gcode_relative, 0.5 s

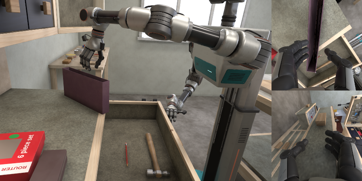R 262 -15 780, 29 93 -22, 6 21 98, 47, tips 0 -33 145, 23 32 146, 0 32 146, -23 31 146. L 712 -16 1107, 20 -5 -98, -68 -73 -9, 44, tips 0 32 145, 23 -31 147, 0 -31 147, -23 -31 147. Camera 585 941 1337, -10 -93 -35, -99 9 6

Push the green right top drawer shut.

T1 G91 G1 X97.3 Y-0.3 Z-1.3 A0.0 B0.0 C0.0 S47.6
T1 M100 (ring) 0.0 1.0 0.5
T2 G91 G1 X-75.6 Y-0.4 Z33.3 A-0.1 B-0.1 C0.1 S69.9
T2 M100 (thumb) 0.0 6.1 0.1
T2 M100 (index) 0.0 -5.5 0.1
T2 M100 (middle) 0.0 -5.4 0.1
T2 M100 (ring) 0.0 -5.4 0.1
